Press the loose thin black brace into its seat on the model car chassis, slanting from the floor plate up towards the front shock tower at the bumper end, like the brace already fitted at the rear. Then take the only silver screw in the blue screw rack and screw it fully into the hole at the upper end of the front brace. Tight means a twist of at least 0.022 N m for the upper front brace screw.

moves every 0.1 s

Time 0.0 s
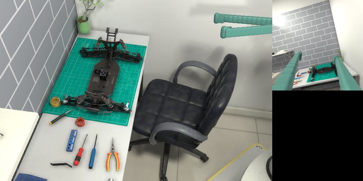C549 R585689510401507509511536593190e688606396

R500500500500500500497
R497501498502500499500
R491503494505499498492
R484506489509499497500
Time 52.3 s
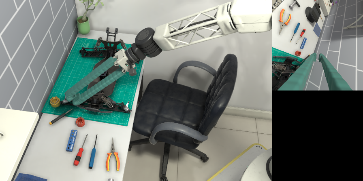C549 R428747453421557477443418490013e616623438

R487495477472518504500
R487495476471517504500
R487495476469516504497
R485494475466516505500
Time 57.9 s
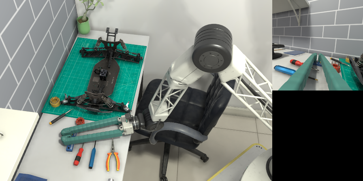C549 R416790430402508481481503598008e562661440

R501500500500500500492
hold
hold
hold
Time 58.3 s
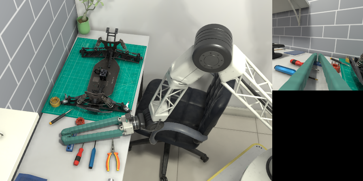C549 R416790430402508481481503598001e563661440

hold
hold
hold
hold
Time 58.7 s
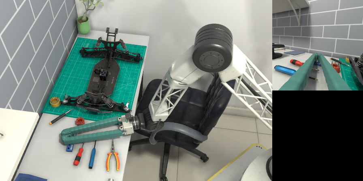C549 R416790430402508481481503598000e563661440

hold
hold
hold
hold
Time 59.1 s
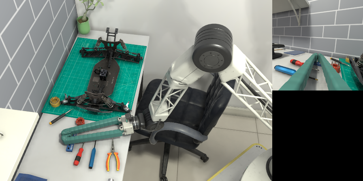C549 R416790430402508481481503598000e563661440

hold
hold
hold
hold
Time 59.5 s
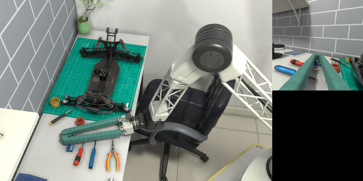C549 R416790430402508481481503598000e563661440

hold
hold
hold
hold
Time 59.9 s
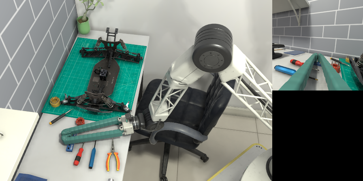C549 R416790430402508481481503598000e563661440

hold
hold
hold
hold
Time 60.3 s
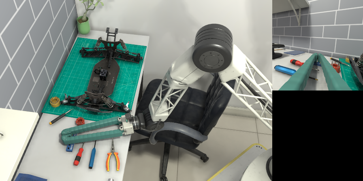C549 R416790430402508481481503598000e563661440

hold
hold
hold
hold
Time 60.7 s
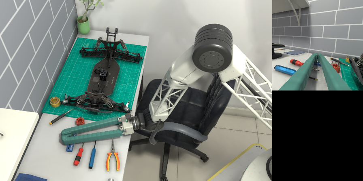C549 R416790430402508481481503598000e563661440

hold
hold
R500497500
R500494500
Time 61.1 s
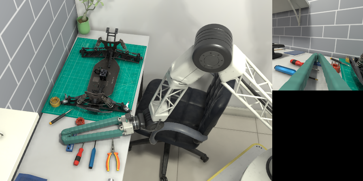C549 R416790430402508481481503598000e563661440

R500490500
R500486501
R501479502
R503472505
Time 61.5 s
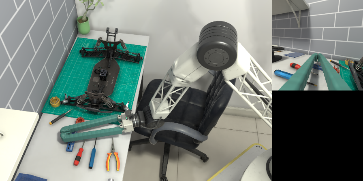C549 R416784430402508481481504598000e567657439

R508462515
R514455527
R518453534
R519457537500501500500
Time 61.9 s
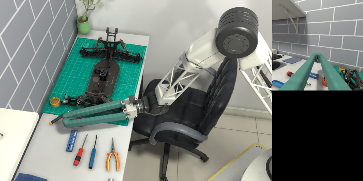C549 R421766440402508481481503598000e582644443

R521467542500504500500
R523477548499507500500
R525488552499510500500
R526496554499511500500
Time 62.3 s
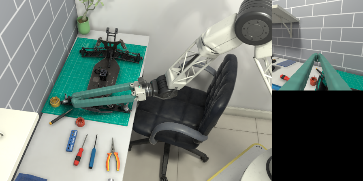C549 R431756460401508488489504599000e596636448

R527498554499512501500
R526499554499512501500
R526502554499511500500
R524507550499509500500
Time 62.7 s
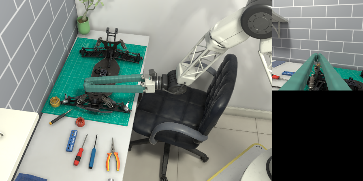C549 R442756483400508503503506600000e601634453

R516517533500506500500
R506526514
R501525502
R500518498500501500500
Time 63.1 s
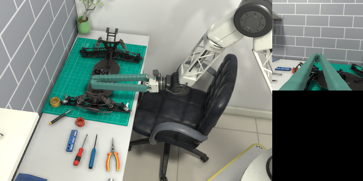C549 R446765492401507508509506599000e597639459

R500510499
hold
hold
R500499500
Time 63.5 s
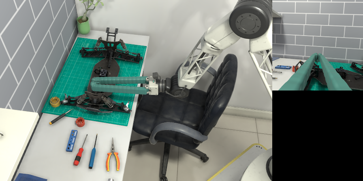C549 R446767492401508509509506599000e595640460

R500500500
R500504500
R500508499
R500510499
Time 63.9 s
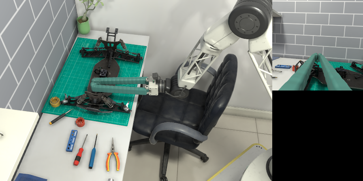C549 R446769492401508509509506599000e594641460

R500510499
R500509499
R500507499
R500505499
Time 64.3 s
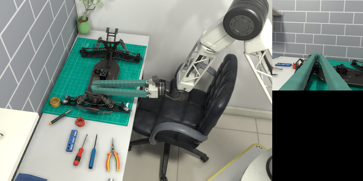C549 R446773491401508509509506599000e591644462

R500503499
hold
hold
R500500500
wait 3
R500500499
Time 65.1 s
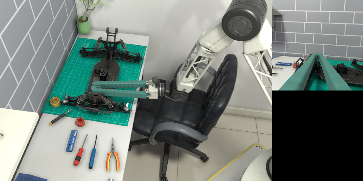C549 R446774491401508509509506599000e590644462

hold
R500500499
R500500499
hold
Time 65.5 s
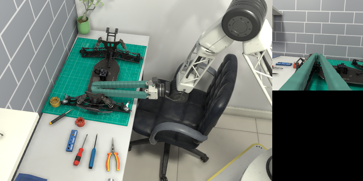C549 R446774490401508509509506599000e590644461

R500499499
R500499498
hold
R500500499
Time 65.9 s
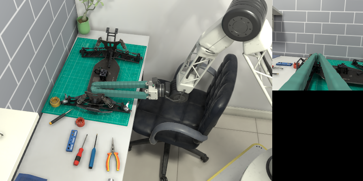C549 R446774490401508509509506599000e590644461

R500500499
R500500498
R500500498
R500500500
hold
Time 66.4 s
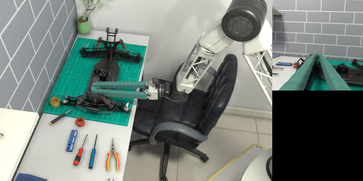C549 R446774490401508509509506599000e590644461

hold
hold
hold
hold
hold
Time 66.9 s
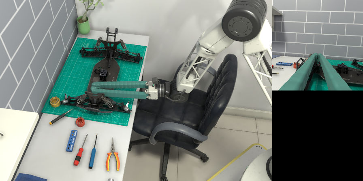C549 R446774490401508509509506599000e590644461

R500500500
R500501500
hold
R500501500
R500501500
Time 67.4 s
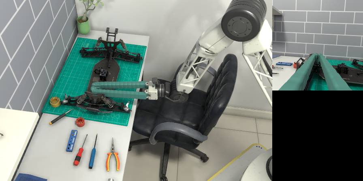C549 R446774490401508509509506599000e589645461

R500502500
hold
R500501499
R500501499
R500500500
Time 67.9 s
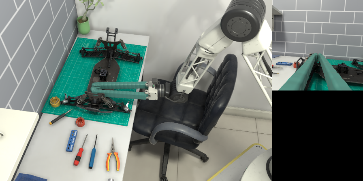C549 R446774490401508509509506599000e589645461

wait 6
R500501500
hold
hold
R499501500
hold
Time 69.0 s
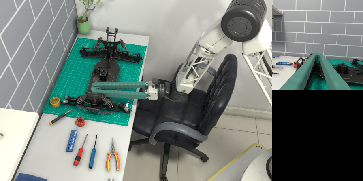C549 R446775490401508509509506599000e589645461

hold
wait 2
R498501500
hold
R499501500
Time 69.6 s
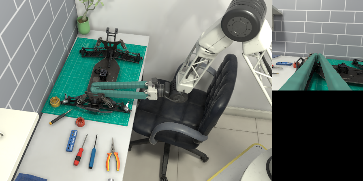C549 R445775490401508509509506599000e589645461

hold
hold
hold
R499501500
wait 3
R498501500
hold
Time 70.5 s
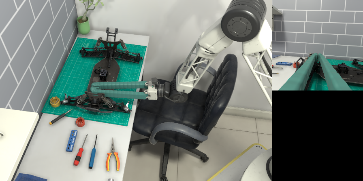C549 R445775490401508509509506599000e589645461

hold
hold
hold
hold
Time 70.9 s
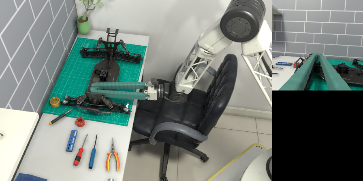C549 R445775490401508509509506599000e588645461

R500500500
hold
hold
R500500501496500501500
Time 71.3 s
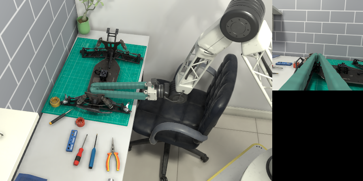C549 R445775490401508509509506599000e588645461

R501500501492500501500
R501500501491500502500
R500500500491498502500
hold
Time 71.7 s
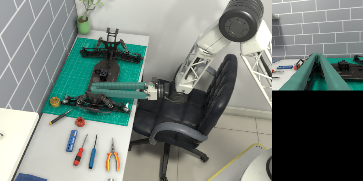C549 R445775490401507508509517598000e588646463

R500500501498500500500
hold
hold
R500499500
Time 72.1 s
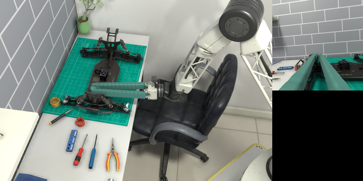C549 R445775491401507508509520598000e588646463

R500498500
R500497501
R501496501
R501496501
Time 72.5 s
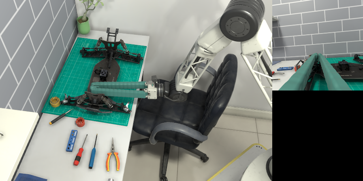C549 R445774491401507508509520598000e589646462

R501497502
R500498504
R501498504
hold
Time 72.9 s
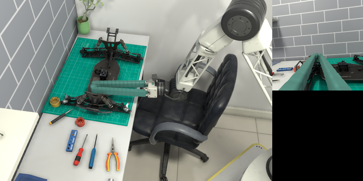C549 R445773492401507508509520598000e590645463

R500499501
hold
hold
R501495501
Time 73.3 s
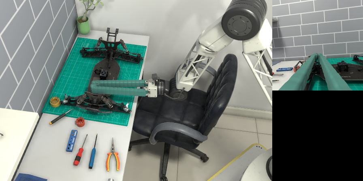C549 R445773492401507508509520598000e590645463

R501489502
R501481502
R500475502503499499500
R501473502517497493500
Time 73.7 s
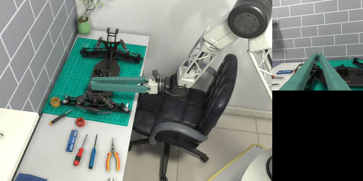C549 R445766493401507507509518598000e596640461

R500476502532494487510
R501481501541491484507
R501490502544488482508
R502494501545485482500
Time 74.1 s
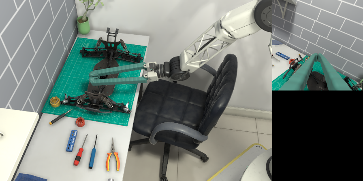C549 R445758494403524503494463593001e613628453

R501494501544483483508
R501495500541482484500
R501494500538481485500
R501496500533481487500
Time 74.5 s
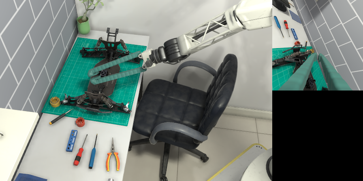C549 R446756494410544499461422549008e623622448

R501496500528483489500
R502498500525483490503
R503499499524483491500
R504501499523482492500
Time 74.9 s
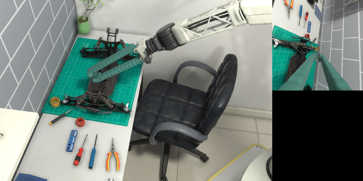C549 R446754494418557497443418503011e625621446

R504501498522481492500
R504501499522480492500
R505501498523477491500
R506501499523476491500
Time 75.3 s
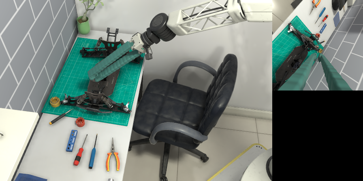C549 R448754493426567495440431459011e624621445

R506502499524472491503
R507502498527466490500
R507503498528462489504
R507501498527460489500
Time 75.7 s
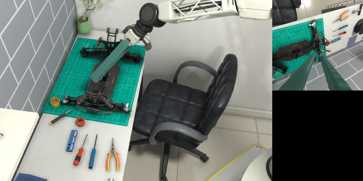C549 R450755493438578491459459419011e619623447

R506503499524458490504
R504505499522457490500
R502507499520456491500
R500507498517454491500
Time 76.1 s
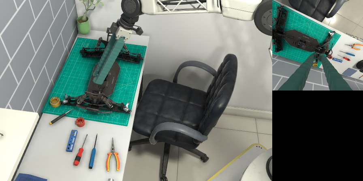C549 R452757492460591488523498403017e607630450

R500507499514453492500
R500508499512453492500
R501507499510453493500
R500507498507453493500
